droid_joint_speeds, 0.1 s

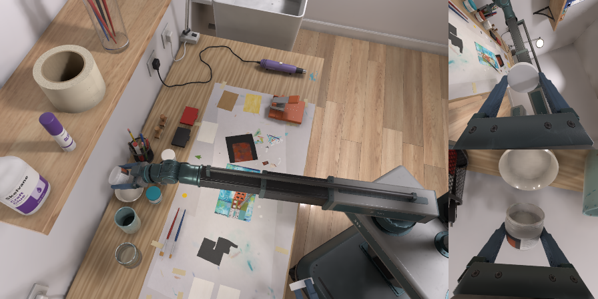R joints 38 189 180 1 -28 -1, 822 -776 136, 70 -54 -46, 61 79 0, 66. L joints -9 59 43 90 -96 165, 487 -140 248, -26 -97 0, -25 7 97, 66. Torso joints 519. Camera 741 -158 1252, -25 -41 -88, -87 50 1

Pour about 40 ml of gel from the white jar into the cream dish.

[0.00, 0.000, 0.000, 0.00, 0.00, 0.00, 0.30, 0.00, 0.000, 0.000, 0.00, 0.00, 0.00, 0.31, 0.000]
